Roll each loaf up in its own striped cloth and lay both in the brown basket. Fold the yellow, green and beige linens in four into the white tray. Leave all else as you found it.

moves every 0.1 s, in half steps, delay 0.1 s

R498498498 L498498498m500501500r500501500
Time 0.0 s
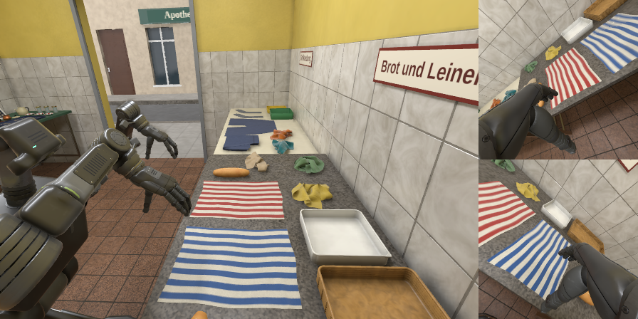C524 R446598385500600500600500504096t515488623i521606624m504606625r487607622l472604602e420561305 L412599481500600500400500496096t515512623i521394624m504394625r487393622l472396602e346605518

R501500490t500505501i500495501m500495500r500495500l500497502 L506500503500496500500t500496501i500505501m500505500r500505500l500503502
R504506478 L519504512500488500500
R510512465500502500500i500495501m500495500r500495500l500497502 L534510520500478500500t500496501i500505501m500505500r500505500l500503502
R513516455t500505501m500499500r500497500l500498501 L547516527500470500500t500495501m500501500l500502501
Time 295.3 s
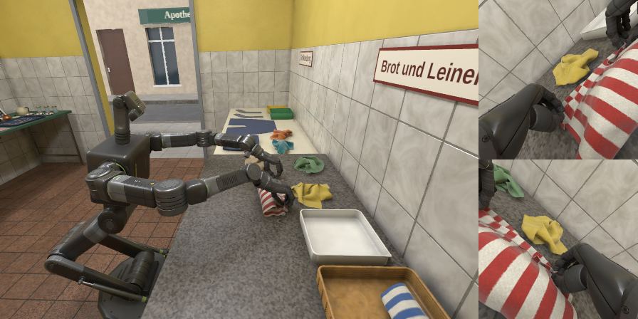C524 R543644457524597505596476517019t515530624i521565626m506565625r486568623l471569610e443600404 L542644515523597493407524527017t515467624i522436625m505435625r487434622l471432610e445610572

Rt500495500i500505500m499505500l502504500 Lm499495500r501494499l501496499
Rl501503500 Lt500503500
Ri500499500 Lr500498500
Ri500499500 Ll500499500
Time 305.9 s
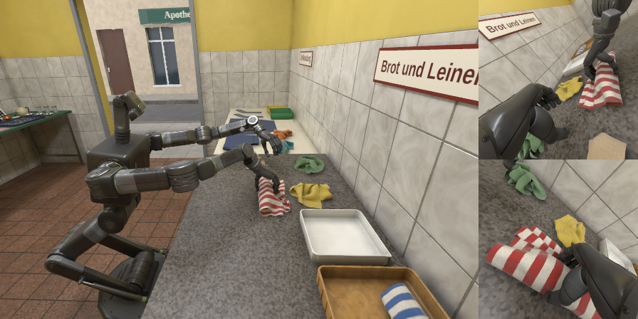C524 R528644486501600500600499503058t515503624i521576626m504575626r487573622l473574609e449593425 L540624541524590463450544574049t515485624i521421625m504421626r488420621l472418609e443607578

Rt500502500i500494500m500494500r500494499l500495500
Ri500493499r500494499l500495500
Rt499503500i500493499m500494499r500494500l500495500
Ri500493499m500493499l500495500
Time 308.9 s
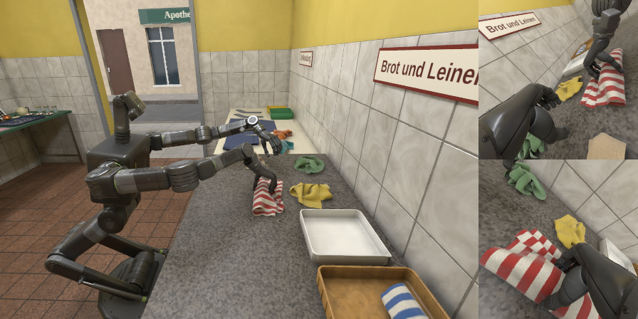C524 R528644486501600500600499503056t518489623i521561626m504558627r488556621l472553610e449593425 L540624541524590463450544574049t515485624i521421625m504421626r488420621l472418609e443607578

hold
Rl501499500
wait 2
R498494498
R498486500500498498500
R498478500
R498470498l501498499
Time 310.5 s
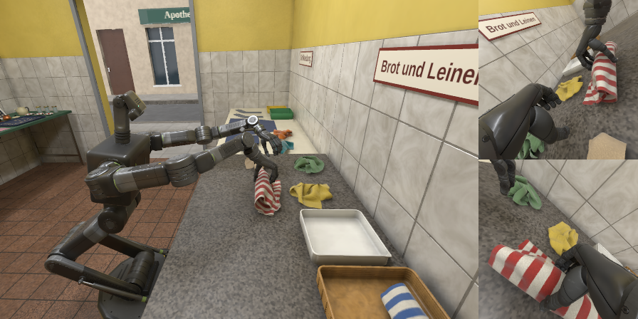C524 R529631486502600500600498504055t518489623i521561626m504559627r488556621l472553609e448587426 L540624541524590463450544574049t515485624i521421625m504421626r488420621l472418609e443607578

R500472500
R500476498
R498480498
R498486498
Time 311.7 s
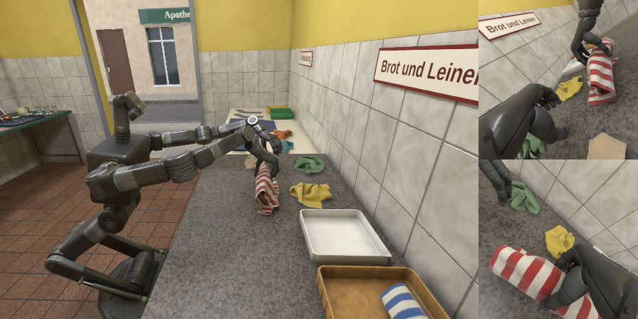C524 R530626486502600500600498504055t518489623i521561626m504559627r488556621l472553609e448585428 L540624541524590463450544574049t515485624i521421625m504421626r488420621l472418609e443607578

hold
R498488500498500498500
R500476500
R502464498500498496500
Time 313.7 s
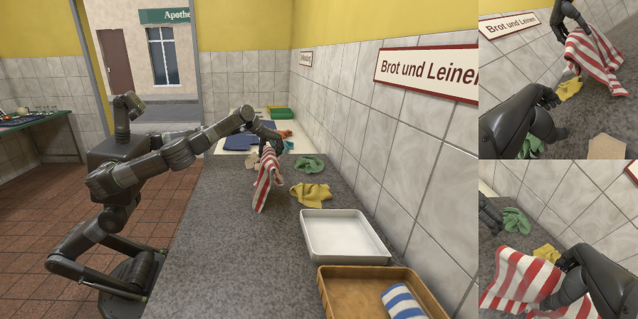C524 R534600486514599501599486511055t518489623i521561626m504559627r488556621l472553609e445576433 L540624541524590463450544574049t515485624i521421625m504421626r488420621l472418609e443607578

hold
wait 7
R500488498500500498500
R506480499
R512468499500498496500
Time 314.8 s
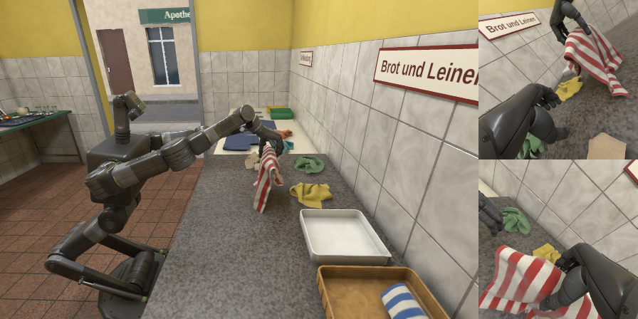C524 R535599486514599501598486510055t518489623i521561626m504558627r488556621l472553609e445575434 L540624541524590463449544574049t515485624i521421625m504421626r488420621l472418609e443607578

R514462500501498494500
R514460498501498494500
R514460498501498494500
R516458498501498494500
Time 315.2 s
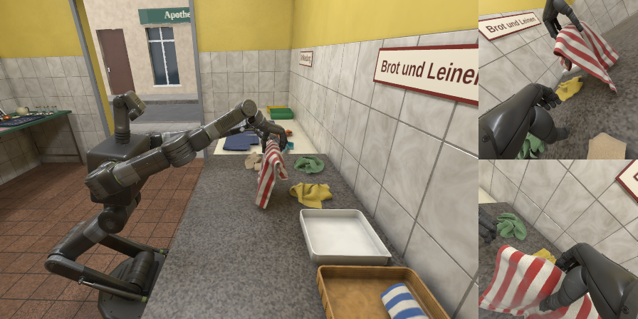C524 R539592486517598502598482512055t518489623i521561626m504558627r488556621l472553609e444574440 L540624541524590463450544574049t515485624i521421625m504421626r488420621l472418609e443607578

R516460500501498494500
R512468499500498496500
R504478498
hold
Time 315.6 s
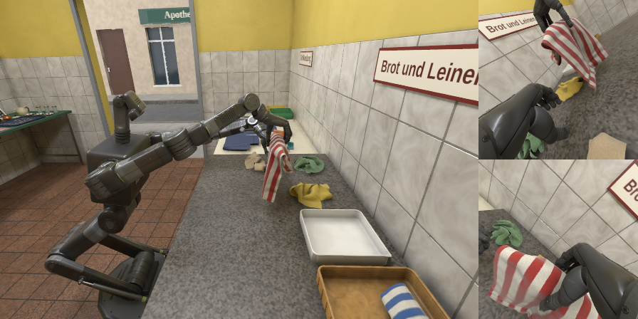C524 R543585486520598503597479513055t518489623i521561626m504558627r488556621l472553609e443572452 L540624541524590463450544574049t515485624i521421625m504421626r488420621l472418609e443607578

hold
R494498495
hold
hold
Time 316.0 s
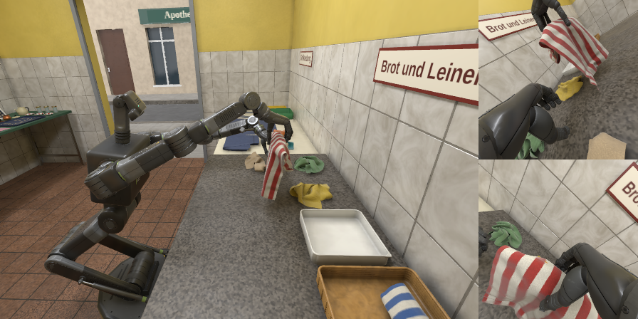C524 R543584486521598503597479513055t518489623i521561626m504558627r488556621l472553609e442572454 L540624541524590463450544574049t515485624i521421625m504421626r488420621l472418609e443607578

hold
hold
hold
hold
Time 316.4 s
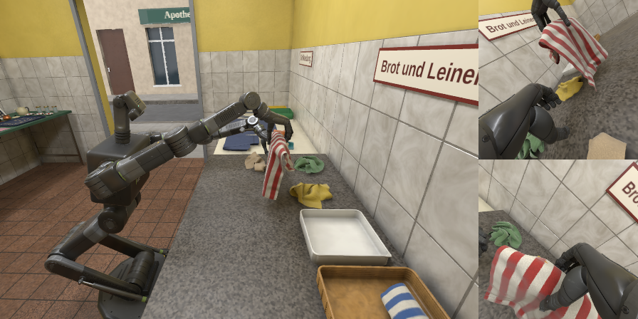C524 R543584486521598503597479513055t518489623i521561626m504558627r488556621l472553609e442572454 L540624541524590463450544574049t515485624i521421625m504421626r488420621l472418609e443607578

hold
hold
hold
hold
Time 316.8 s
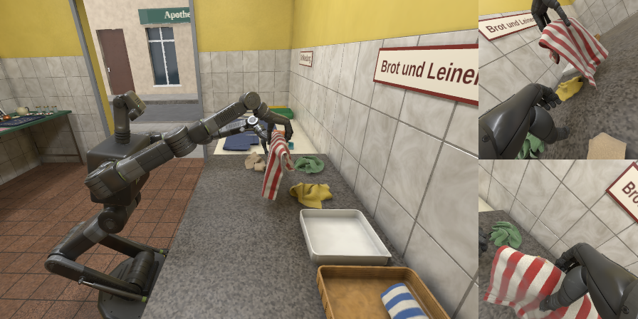C524 R543584486521598503597479513055t518489623i521561626m504558627r488556621l472553609e442572454 L540624541524590463450544574049t515485624i521421625m504421626r488420621l472418609e443607578

hold
hold
hold
hold
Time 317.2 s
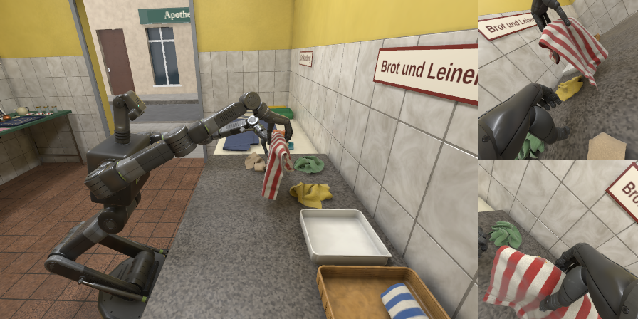C524 R543584486521598503597479513055t518489623i521561626m504558627r488556621l472553609e442572454 L540624541524590463450544574049t515485624i521421625m504421626r488420621l472418609e443607578

hold
hold
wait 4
R486508496500498498500
R478520496
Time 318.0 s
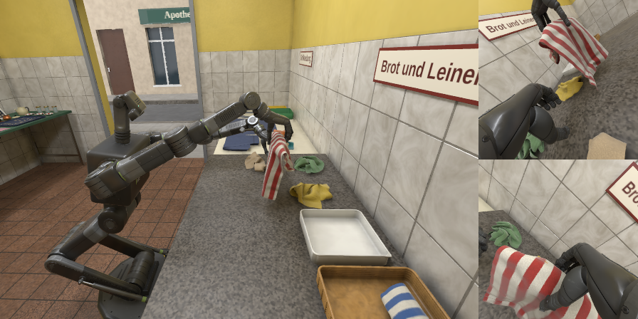C524 R543584487521598503597479513055t518489623i521561626m504558627r488556621l472553609e443572449 L540624541524590463450544574049t515485624i521421625m504421626r488420621l472418609e443607578

R469534491500500496500l501499500
R460540496500500496500
R456544497500498496500
R456542499l501498499
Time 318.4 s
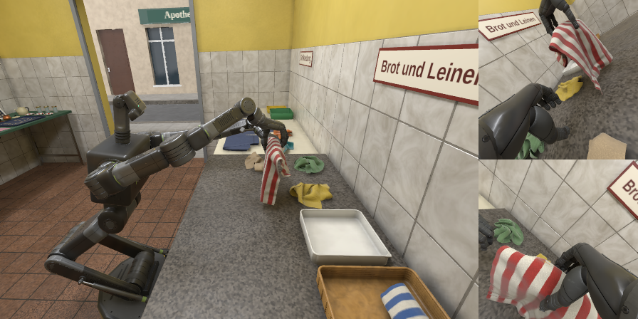C524 R537592486524597503596476514055t518489623i521561626m504559627r488556621l472554610e444574429 L540624540524590463450544574049t515485624i521421625m504421626r488420621l472418609e443607578

R454542497500498498500
R454538497500500496500
R454538497e490502461
R454536499500500498500
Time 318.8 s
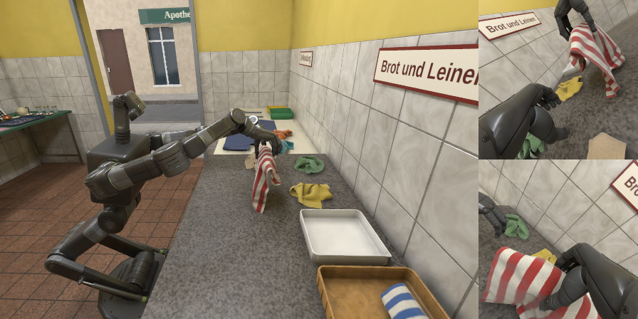C524 R528601485527596504595473514055t518489623i521561626m504558627r488556621l472553609e442575418 L540624541524590463450544574049t515485624i521421625m504421626r488420621l472418609e443608578

R454534499500498498500
R454536499500498496500
R454538497
R454536497500500498500
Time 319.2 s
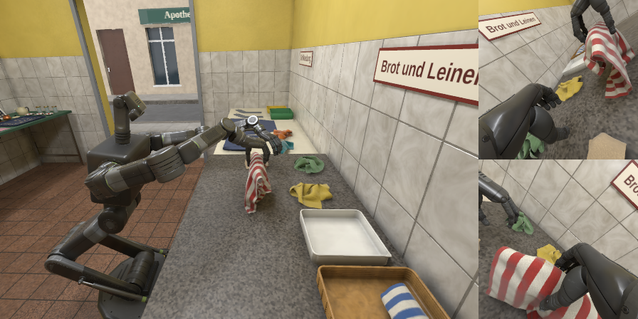C524 R519610485529596504594470514055t518489623i521561626m504558627r488556621l472553609e440577410 L540624541524590463450544574049t515485624i521421625m504421626r488420621l472418609e443608578

R454536497500500496500
R454536499500500496500
R454536497500500496500
R452536499500500496500
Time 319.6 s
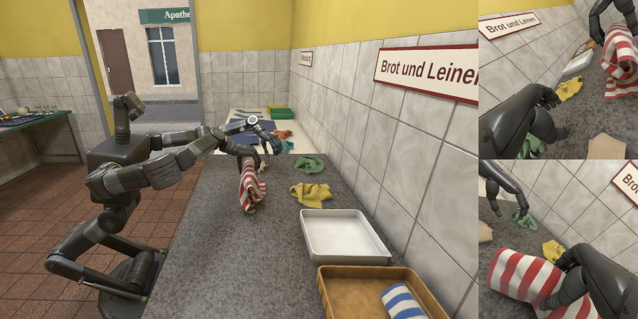C524 R509618485532595505594468514055t518489623i521561626m504558627r488556621l472553609e439579405 L540624541524590463450544574049t515485624i521421625m504421626r488420621l472418609e443608578

R454536497500500496500
R454534499498500496500
R452534499498500496500
R450534499500500496500
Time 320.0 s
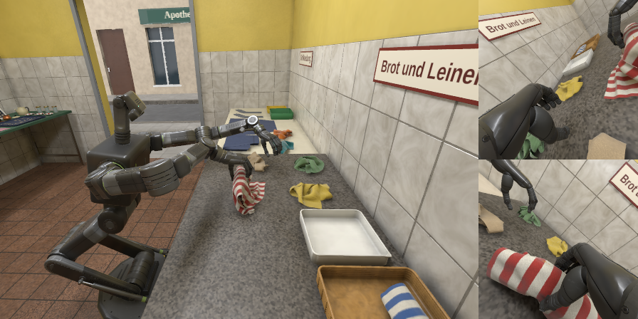C524 R500626484536593505592464514055t518489623i521561626m504558627r488556621l472553609e438582401 L540624541524590463450544574049t515485624i521421625m504421626r488420621l472418609e443608578

R450534497501500494500
R450532497501500494500
R452528499501500494500
R458524499501500494500
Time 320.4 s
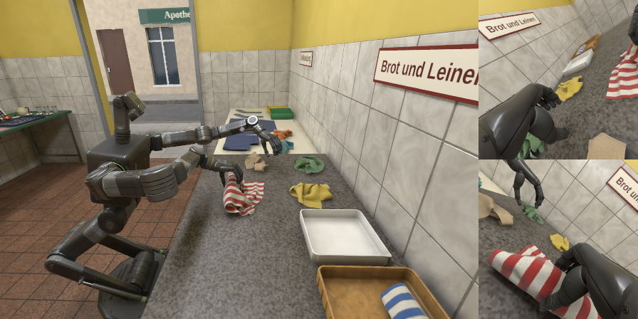C524 R490633484540592506591460514055t518489623i521561626m504558627r488556621l472553609e438586399 L540624541524590463450544574049t515485624i521421625m504421626r488420621l472418609e443608578

R468518498
R476512499500500498500
R486504500
R494500499
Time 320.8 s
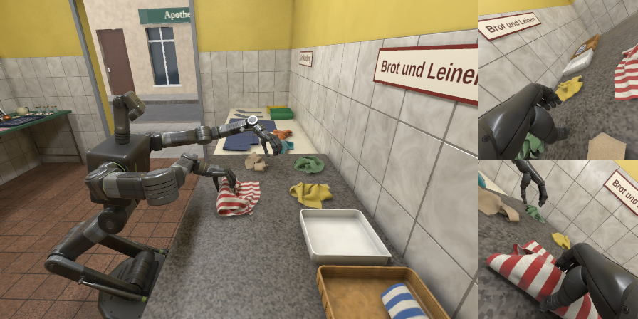C524 R484637484542590506589457513055t518489623i521561626m504558627r488556621l472553609e439588399 L540624541524590463449544574049t515485624i521421625m504421626r488420621l472418609e443608578

hold
hold
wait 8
R496498500
R494502499500500498500
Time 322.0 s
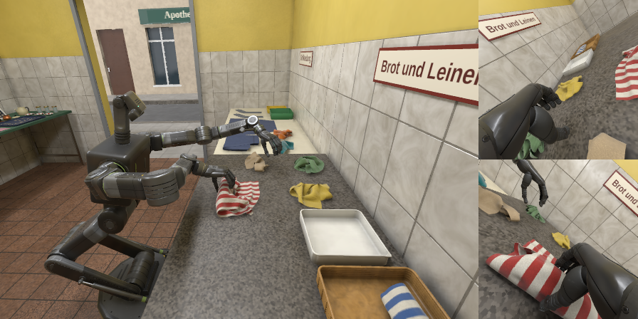C524 R484637484542590506589457514055t518489623i521561626m504558627r488556621l472553609e439588399 L540624540524590463450544574049t515485624i521421625m504421626r488420621l472418609e443608578

R492506501
R490506501500502496500
R490506501
R490508501500500496500
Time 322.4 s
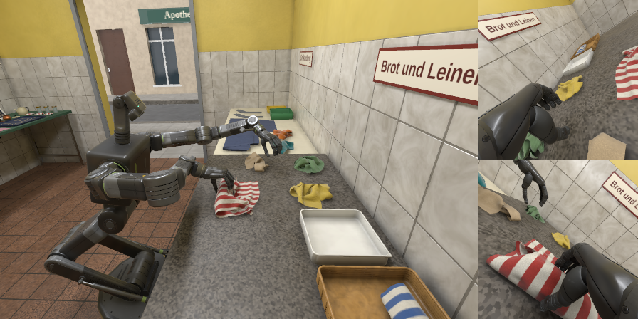C524 R482639484544589506589455513055t518489623i521561626m504558627r488556621l472553609e439590400 L540624541524590463449544574049t515485624i521421625m504421626r488420621l472418609e443608578

R490508501500500496500
R490506499500500496500
Rl501499500
R498498500
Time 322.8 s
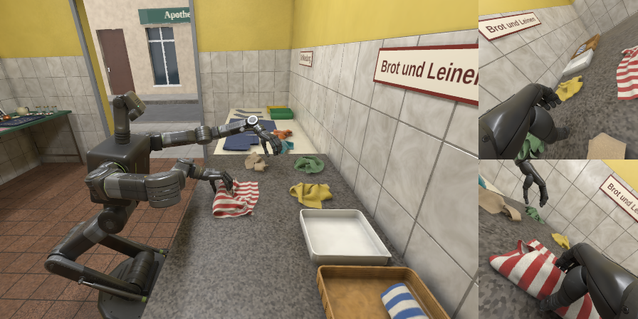C524 R481640484547588507587453513055t518489623i521561627m504559627r488556621l472554610e440591400 L539624541524590463450544574049t515485624i521421625m504421626r488420621l472418609e443608578

R502498498
hold
hold
R498498500
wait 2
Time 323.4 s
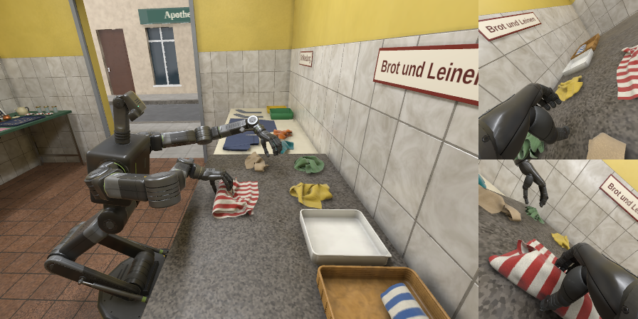C524 R481640484546588507587453513055t518489623i521561626m504559627r488556621l472554610e440591400 L540624541524590463450544574049t515485624i521421625m504421626r488420621l472418609e443608578

Rt497518503i500497499m500501499r500507501l498507502
Rt497514502i501516501m500516501r500519502l497525502
Rt497510501i500530499m500527499r500531501l499534499
R500500500500500500500t499505500i500529498m500530498r500531499l501527497
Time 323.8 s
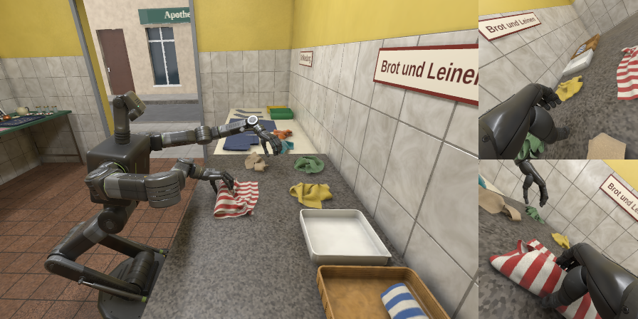C524 R481640484546588507587453513060t515500625i521577627m504574627r487574623l469576612e440591400 L540624540524590463450544574049t515485624i521421625m504421626r488420621l472418609e443608578

R498498500l501515497
Ri500506499l502510496
hold
hold
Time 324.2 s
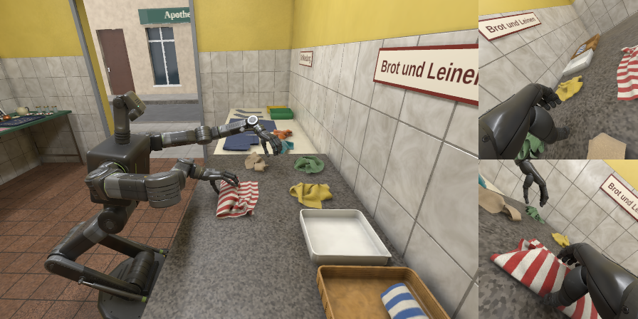C524 R481640484546588507588453513080t515500624i521595625m504595626r487594622l472592608e440591400 L540624541524590463450544574049t515485624i521421625m504421626r488420621l472418609e443608578

hold
hold
hold
R492478499500500504500
R488456497499500510500
